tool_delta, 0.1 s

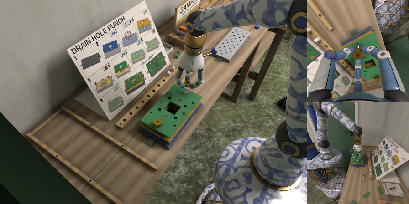R 143 673 699, 0 100 0, -7 0 -100, 21, tips 0 -19 146, 16 9 146, -16 9 146. Base. Camera 768, 2 75 67, 100 -2 0

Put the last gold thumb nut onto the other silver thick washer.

R499501507499499500485t500514493i481490489m519488489
